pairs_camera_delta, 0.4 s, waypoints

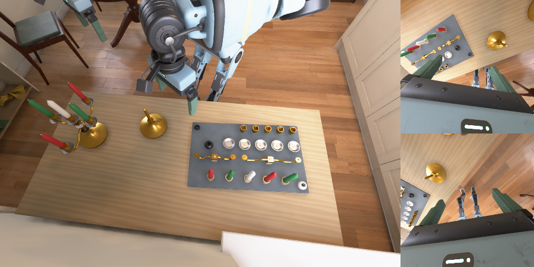R -381 -370 659, 3 42 91, -72 -62 31, 110. L -64 -99 508, 1 43 90, -72 -62 31, 110. Base. Camera 837, -3 -42 -91

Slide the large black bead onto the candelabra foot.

R: position x=+0 y=+0 z=+0 | L: position x=+38 y=+38 z=+90 rotation rx=-7.8 ry=-6.3 rz=+5.5 grip=-40 | base forward=+0 left=+0 turn_left=+0.0
